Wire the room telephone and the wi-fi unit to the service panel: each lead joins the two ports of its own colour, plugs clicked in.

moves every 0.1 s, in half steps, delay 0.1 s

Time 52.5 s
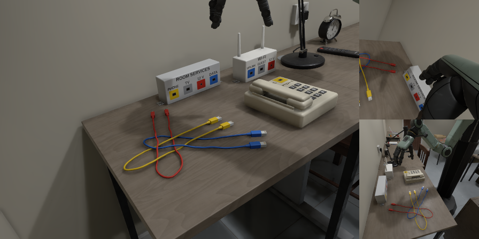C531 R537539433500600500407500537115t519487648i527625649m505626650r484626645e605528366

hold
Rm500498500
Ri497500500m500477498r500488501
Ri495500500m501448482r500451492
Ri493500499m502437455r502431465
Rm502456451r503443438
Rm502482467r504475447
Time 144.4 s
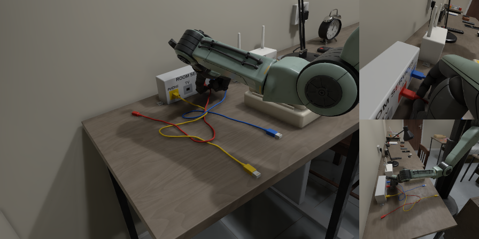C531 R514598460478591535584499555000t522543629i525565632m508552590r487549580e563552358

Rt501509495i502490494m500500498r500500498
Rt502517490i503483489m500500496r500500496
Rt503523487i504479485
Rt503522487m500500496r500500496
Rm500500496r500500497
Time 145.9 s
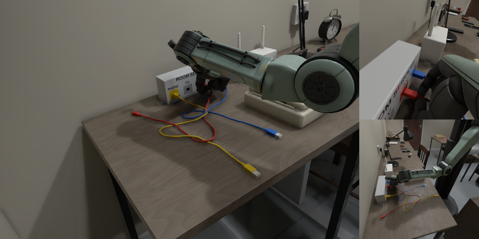C531 R513599461479591535584499554000t520546627i525564630m508554576r487551568e561551360

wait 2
R482494524
R484494523500496500500
R488494516
R492494508
R495494503
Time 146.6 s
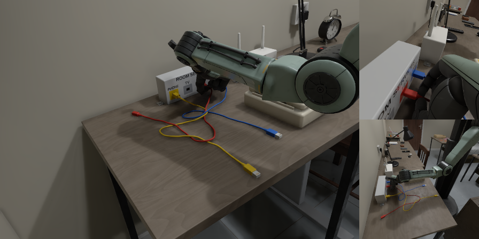C531 R513599461478591535584499554000t520546627i525564630m508554576r487551568e562552359

R498496500
hold
hold
R497496503
hold
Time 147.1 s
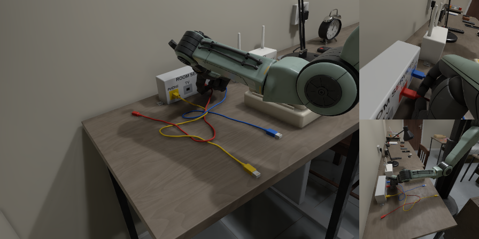C531 R514599460478591535584499555000t520546627i525564631m508554576r487551568e562552358

hold
Rt505516491i504483488m500499501r500500501
Rt503504498i501496495m500498505r500498505
Rt502491502i499511499m500498509r500499506
Rt502486502i498516500m500499510r500497509
Rt502485502i498517501m500500507r500499507
Rt500492501i499509501m500500503r500499505
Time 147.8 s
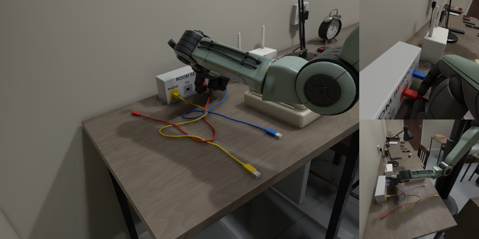C531 R513598461478591535583499555005t522539628i524574630m508552585r487549575e562552359

Rt500498500i500502500m500500502
hold
hold
hold
R501494496i499500500
R504484493
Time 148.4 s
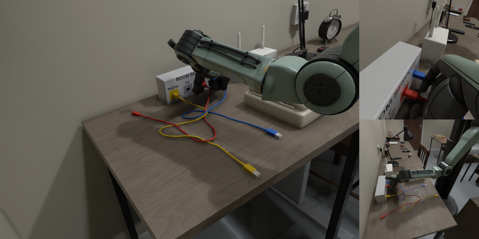C531 R513598461478591535583499555016t523531629i523581630m508552589r487548580e562552359

R507474489500494500500
R511470482498482500500
R516470475497466497500
R520474468495452495500
R524478461496442493500
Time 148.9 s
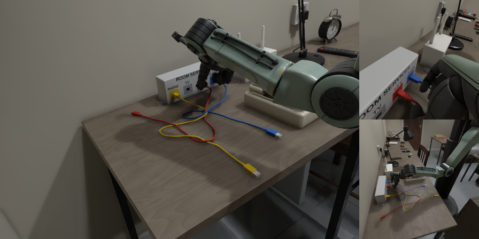C531 R516591455474592529572499570016t523531629i523581630m508552589r487548580e568556354

R528480453496438493500
R532482448498438493500
R533482444497436495500
R533486440497436495500
R534490436498436493500
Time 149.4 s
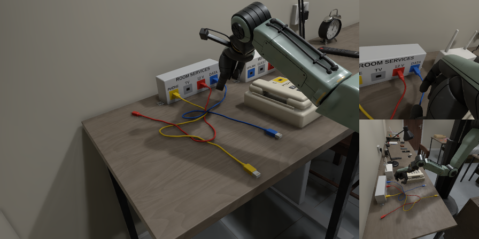C531 R524586441469595508520498598016t523531629i523581630m508552589r487548580e584565342

R537494435500436494500
R537496435499436496500
R535500435497436495500
R535504435497436495500
R534508436499436498500
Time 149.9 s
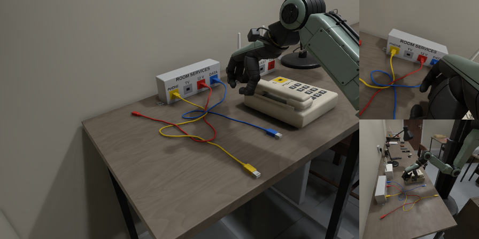C531 R534585422475596491461499592016t523531629i523581630m508552589r487548580e595568331

R534512436498436500500
R532518438496436499500
R529522443496434499500
R525526449494436499500
R519528457494444500500
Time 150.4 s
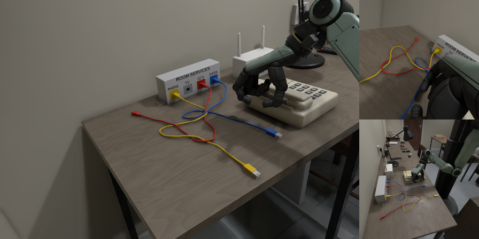C531 R543589404485597479415499553016t523531629i523581630m508552589r487548580e599569328

R514524468494456500500
R509518480494470500500
R505512489496482499500
hold
hold
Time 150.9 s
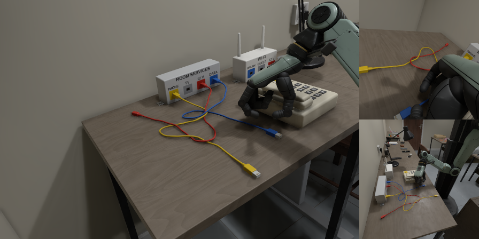C531 R546594398493596472403500525016t523531629i523581630m508552589r487548580e599569332

hold
R503504497500494500500
R506512493500486500500
R507520489498474500500
R510528486498466500500
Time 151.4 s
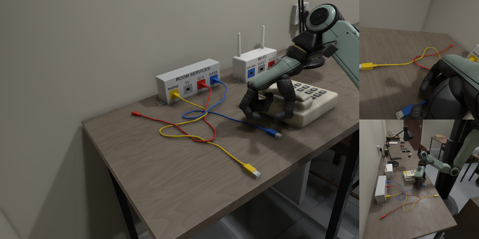C531 R547595396495596471402500517016t523531629i523581630m508552589r487548580e599568333

R510534486500470500500
R507534489500478500500
R503530495500488500500
R500522498
R500512500
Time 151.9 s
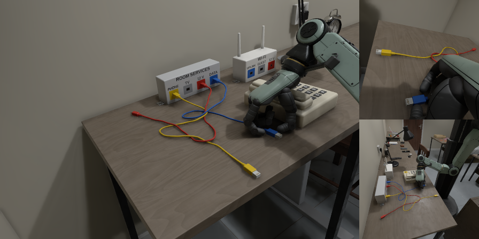C531 R549604394501596470400500496016t523531629i523581630m508552589r487548580e598568335

hold
R500506498498500500500t499500500
hold
Ri500500501
R500506500t499501501i500499501
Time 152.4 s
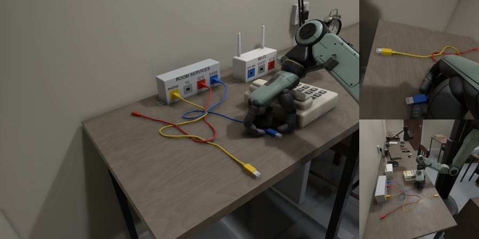C531 R549604394502596470400501496016t523531628i523581630m508552589r487548580e598568335

Rt499505501i500496501
hold
Ri500495500
Rt499502500i500495500
Rt499502500i500495500
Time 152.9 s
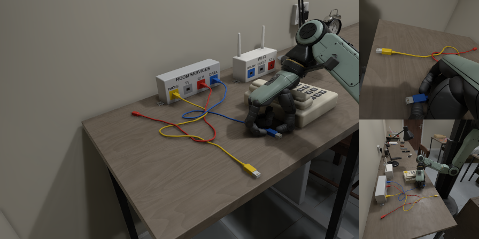C531 R549604394502595470400501496009t523536628i524575630m508552589r487548580e598568336

Rt499502500i500495500
Rt499503500i500495500
R500506498t499498500i500500501
Rt500501499i501498499m500500499r500500499
Rt500505498i501495497m500500496r500500496
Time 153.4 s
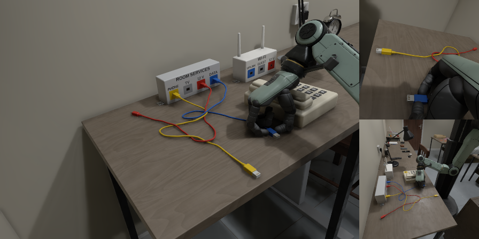C531 R548604394502595470400500496005t523537628i524571630m508552589r487548580e598568335

Rt500507498i501494497
Rt500506498m500500496r500500496
Rt500507498i501493498m500500496r500500497
Rt500507498m500500496r500500497
Rm500500496r500501497
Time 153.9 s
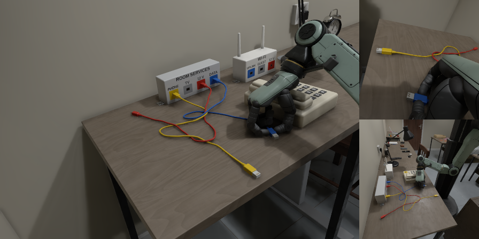C531 R548604394502595470400501496002t523540627i525570630m508552583r487548574e598568335

Rt500508498i501492497m500500496r500501497
R500502500500502500500t501510497i502490496m500500497r500501497
R500492500500508500500t501515493i503485492m500501498
R498478500500514500500t501516492i503484491m500501498r500501498
R496460501500520500500t501515493i503484492m500501498
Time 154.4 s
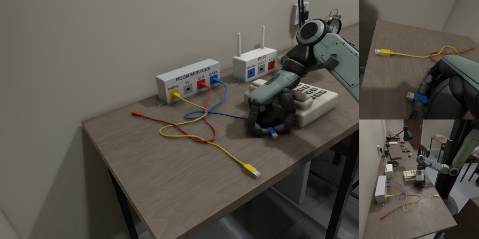C531 R548603394501595470400501500001t523540628i525570631m508553578r487550569e598568335

R493450502500528500500t500511495i501488494m500501498r500501498
R484448508500538500500t500508496i498491495r500501498
R473450516500548500500t501510495i499490494r500502499
R463456524500556500500t502512494i501488493
R458464529500562500500t502514493i502487492
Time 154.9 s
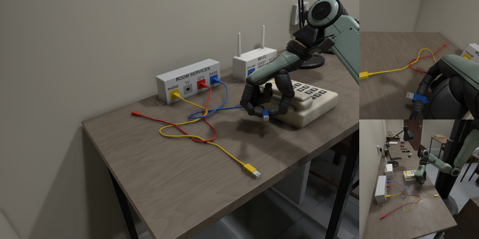C531 R543590397491596472406501534002t523540628i526569631m508554575r487552567e599569331

R459474533502564500500t502516492i502485491
R463480540502564500500t502517492i502483490
R466486545502564500500
R469490550502562500500r500499500
R471494550502562500500t502518491
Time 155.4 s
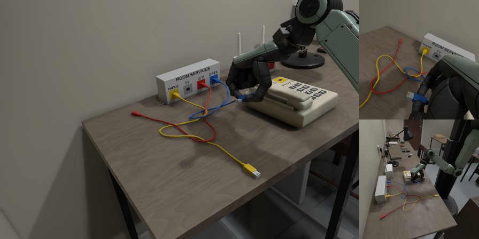C531 R532583408477596482442501581002t523540629i524569631m508554575r487552567e598569327

R470496552502564500500
R474496555502564500500
R479498559502564499500
R488500563502564499500
R496502567500564498500
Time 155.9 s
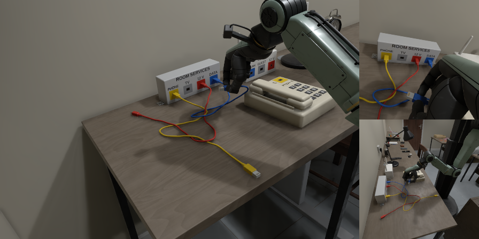C531 R525582424471596499498501600002t523540629i524569631m508554575r487551567e593568331

R501502570501564496500
R506504574501564496500
R517508579501562496500
R530512580499560496500
R548516574499550498500
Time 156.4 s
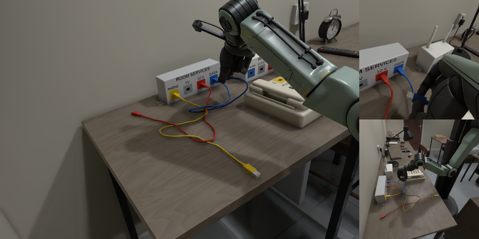C531 R528583445476596515555500584002t523540629i524569631m508554575r487551567e580563345

R564520567499538498500
R573522562499532498500
R572520557500528498500
R569524554500524498500
R566528548501522496500
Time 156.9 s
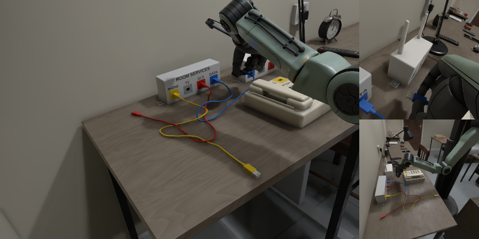C531 R546589463484597520579501561002t523540629i524569631m508554575r487551567e577558358

R559530537503518497500
R549532527503514497500
R537526517503512497500
R524518512503508497500
R513510505503504497500t502516492i504485490
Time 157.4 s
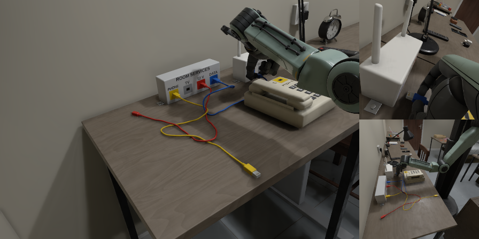C531 R560597471489597524587498549002t523540629i524569631m508554575r487551567e579556363

Rt501511495i502489494r500501499
Rt501508497i502492496m500500499
hold
R498500501r500500501
R497500503502498500500i501492495m500500501
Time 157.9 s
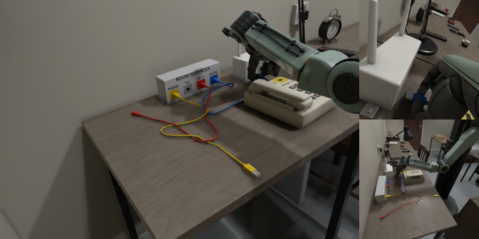C531 R561598472491596525588496548002t524540629i525569631m508554575r487552566e579556363

R496498507505494503500
R496498509507492504500
R495498511510492502500
R493498511
R494500509
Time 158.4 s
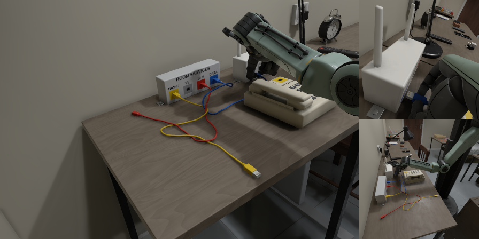C531 R559597474487595529585495552002t524540629i524569631m508554576r487552567e580557362

R494500507
R497500505
R497498505t501510496i502490495
R496498507t501512495i502489494
Rt501513494i502487493
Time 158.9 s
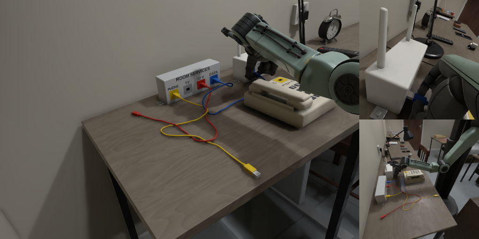C531 R559597475487595530585495552002t523540629i524569631m508554576r487552567e580556363

Rt502515493i503486492
Rt503517492i503484491
Rt503517491i503483490
Ri501483489
R495498505i499483489
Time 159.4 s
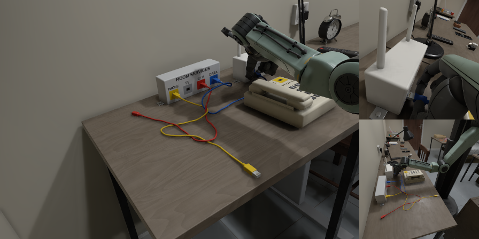C531 R559597476487595530585495552001t522541628i529568631m508554576r487552567e580556363

hold
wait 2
Rt505517492
hold
hold
R498498500
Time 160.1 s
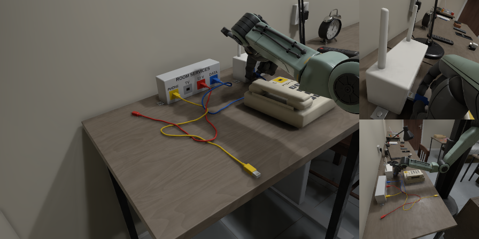C531 R559597476487595530585495552002t521540628i526569631m508554576r487552567e580556363

R501498496
R503500495496504499500
R505504495488510497500t504516492i502486491
R505504497489510495500t503511495i501490494m500500499r500500499
Rt502509496i498491495
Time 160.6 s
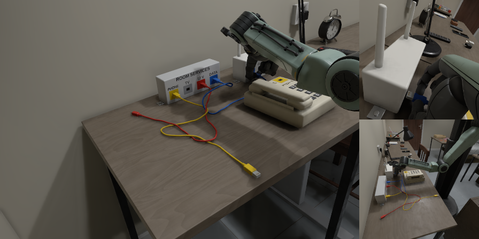C531 R559598475490596526587496548001t524540629i530568631m508554576r487552567e579555364

Rt502508497
Ri500492496
R500498500i501493496m500500501r500500501
hold
R500500500500498500500
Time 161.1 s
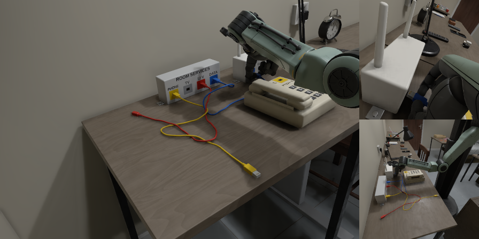C531 R560598474491596525588496547002t524540629i524569631m508554575r487552567e578555365

R500500500500494500500
R500498500500488498500
R500496500499482496500
R500498500499482496500
R500500500500486498500
